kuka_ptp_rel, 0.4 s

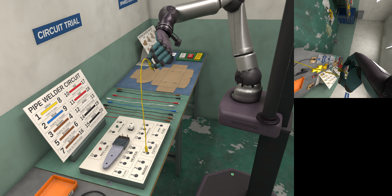R joints 33 24 92 93 30 48 -133, 337 423 1273, 41 71 -58, -86 50 0, 0, tips 18 35 107, 19 55 109, 7 44 65, -10 42 58, -22 41 53. Torso joints 684. Base. Camera -59 1083 1591, 46 -73 -50, -86 -50 -7

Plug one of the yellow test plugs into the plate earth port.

PTP_REL {A1 0.01, A2 0.00, A3 0.05, A4 0.04, A5 -0.01, A6 -0.05, A7 0.02}
SET_middle({middle_x 0.0, middle_y 0.1, middle_z 1.2})
